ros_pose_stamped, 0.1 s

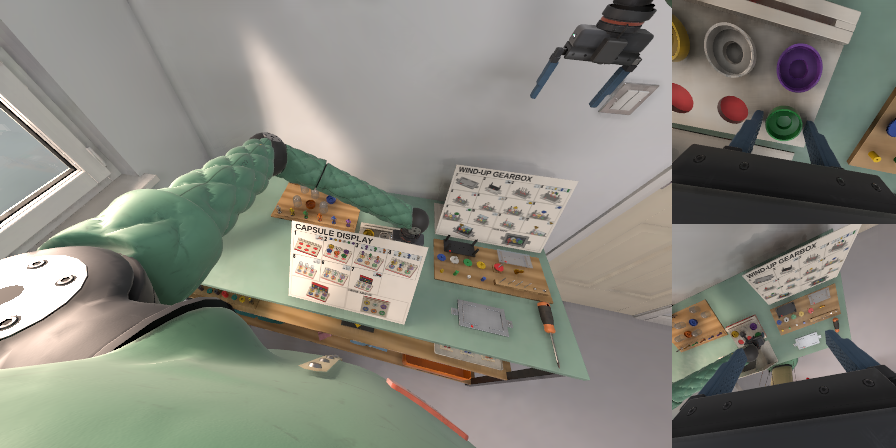R 852 -255 593, 0 0 -100, 0 -100 0, 110. L 667 -36 34, 0 0 -100, 17 -99 0, 57. Base. Head 22 52. Camera 137 25 838, 56 23 -79, 37 -93 -1
right_pose: {position: {x: 0.8515, y: -0.2550, z: 0.5930}, orientation: {x: 1.000, y: 0.000, z: -0.001, w: 0.000}}
right_gripper: {position: 0.1100}
left_pose: {position: {x: 0.6666, y: -0.0361, z: 0.0338}, orientation: {x: -0.997, y: -0.083, z: 0.001, w: 0.002}}
left_gripper: {position: 0.0569}
base: {forward: 0.0000, left: 0.0000, turn_left: 0.000}
head: {pan: 0.384, tilt: 0.906}

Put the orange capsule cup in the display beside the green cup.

right_pose: {position: {x: 0.8513, y: -0.2548, z: 0.5933}, orientation: {x: 1.000, y: 0.000, z: 0.000, w: 0.000}}
left_pose: {position: {x: 0.6665, y: -0.0364, z: 0.0363}, orientation: {x: -0.997, y: -0.083, z: 0.001, w: 0.001}}
